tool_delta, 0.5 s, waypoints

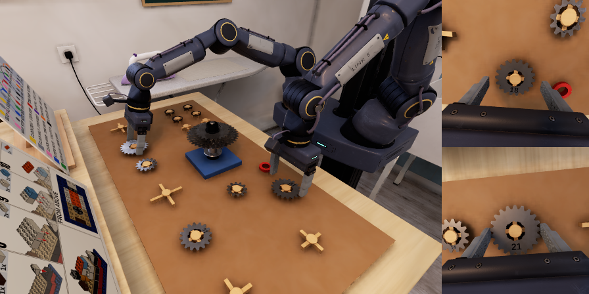R -283 448 677, -23 96 -15, -56 0 83, 87. L 174 428 479, 0 100 0, -56 0 83, 91. Base. Camera 482, 0 56 83, 100 0 0

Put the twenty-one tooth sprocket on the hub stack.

R487470447501502497490 B500500500
